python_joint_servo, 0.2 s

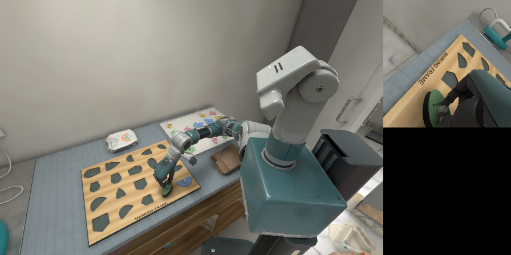R joints 11 60 -21 135 59 -69 6, 391 -151 56, -1 -1 -100, 72 69 -2, 2, tips 15 35 124, 16 59 126, 7 45 64, -10 41 58, -22 42 52. Torso joints 651. Base. Camera 246 315 735, 6 -80 -60, -100 -9 2
arm.servo_j([0.194, 1.045, -0.374, 2.351, 1.027, -1.204, 0.109])
arm.gripper.move(0.002)
arm.move_thumb(0.015, 0.035, 0.124)
arm.move_index(0.016, 0.059, 0.126)
arm.move_middle(0.007, 0.045, 0.064)
arm.move_ring(-0.010, 0.041, 0.058)
arm.move_little(-0.022, 0.042, 0.052)
torso.move(0.651)
base.move(0.000, 0.000, 0.000)

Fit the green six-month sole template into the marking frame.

arm.servo_j([0.198, 1.037, -0.384, 2.356, 1.003, -1.218, 0.124])
arm.gripper.move(0.000)
arm.move_thumb(0.015, 0.042, 0.122)
arm.move_index(0.017, 0.052, 0.124)
arm.move_middle(0.007, 0.044, 0.064)
arm.move_ring(-0.011, 0.042, 0.058)
arm.move_little(-0.021, 0.042, 0.052)
